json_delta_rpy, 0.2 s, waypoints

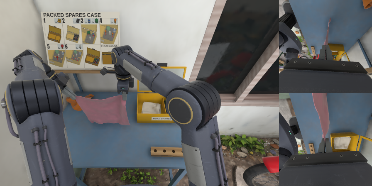R 495 77 280, 0 4 -100, 100 0 0, 2. L 496 338 283, -1 -48 -88, 100 -1 0, 2. Base. Head 0 41. Camera 58 2 697, 75 0 -66, 0 -100 0

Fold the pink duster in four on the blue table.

{"right": {"position": {"x": -33.9, "y": -0.2, "z": -27.1}, "rotation": {"roll": -0.1, "pitch": 0.0, "yaw": 0.0}, "grip": 0.00}, "left": {"position": {"x": -33.4, "y": 1.0, "z": -28.2}, "rotation": {"roll": 0.2, "pitch": -0.4, "yaw": 0.1}, "grip": 0.01}, "base": {"forward": 0.0, "left": -0.2, "turn_left": 0.0}}
